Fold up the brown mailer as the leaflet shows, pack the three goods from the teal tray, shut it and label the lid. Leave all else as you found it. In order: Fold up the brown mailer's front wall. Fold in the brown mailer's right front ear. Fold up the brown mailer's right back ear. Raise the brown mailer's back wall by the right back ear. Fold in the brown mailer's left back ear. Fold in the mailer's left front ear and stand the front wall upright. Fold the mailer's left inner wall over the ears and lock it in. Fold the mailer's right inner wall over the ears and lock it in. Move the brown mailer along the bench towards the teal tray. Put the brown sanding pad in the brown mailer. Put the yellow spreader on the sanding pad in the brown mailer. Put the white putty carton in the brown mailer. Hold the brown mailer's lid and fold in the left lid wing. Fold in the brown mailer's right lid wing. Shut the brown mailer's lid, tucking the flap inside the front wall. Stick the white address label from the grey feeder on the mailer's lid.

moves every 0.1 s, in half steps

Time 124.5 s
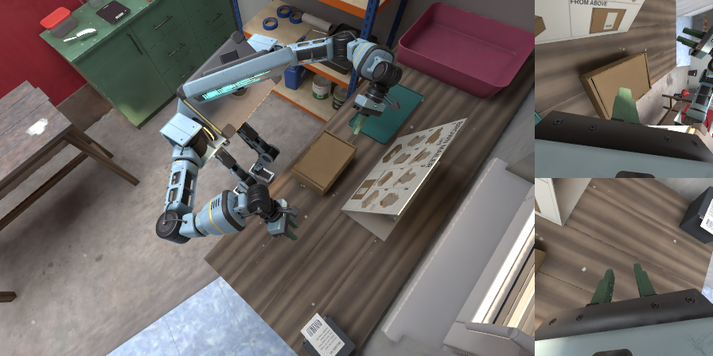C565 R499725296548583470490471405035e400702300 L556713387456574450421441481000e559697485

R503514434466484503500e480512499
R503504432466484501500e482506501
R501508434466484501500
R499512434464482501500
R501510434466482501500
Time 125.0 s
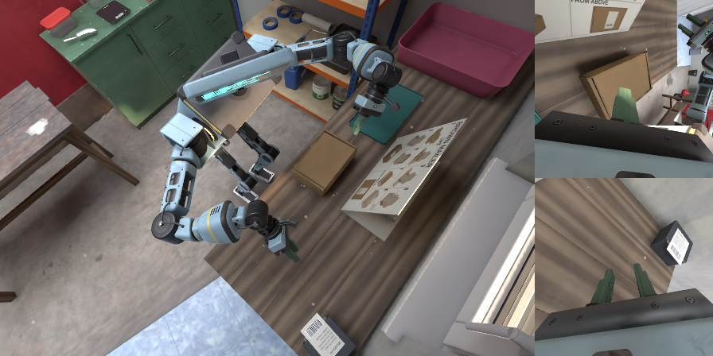C565 R499727277554570453505441419035e395705300 L556713386456574450421441481000e559698485

R501510432466484501500
R501508432464484501500
R500508436466484501500
R501510434466484501500
R501510434466484501500
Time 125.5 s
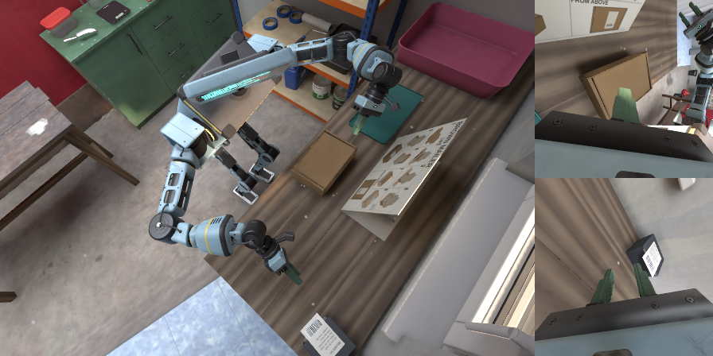C565 R500729260560555442515421441035e390709301 L556713387456574450421441481000e559698485

R503510434466484501500
R501510434466482501500
R501510432466482501500
R501510424472488501500e508504498
R501510422482492501500
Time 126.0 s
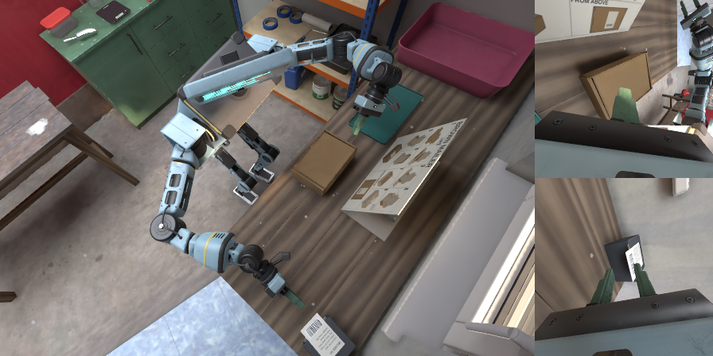C565 R500732241569537438523407471035e389712301 L556713386456574450421441481000e559698484

R500504450490496500500
R501502484
hold
hold
hold
hold
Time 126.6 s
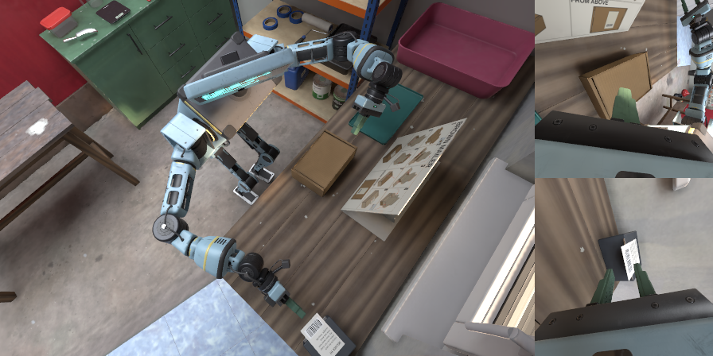C565 R500733234570534437523406475035e391712301 L556713386456574450421441481000e559698484

hold
R498500500
hold
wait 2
R517502485500500500495
R531506469
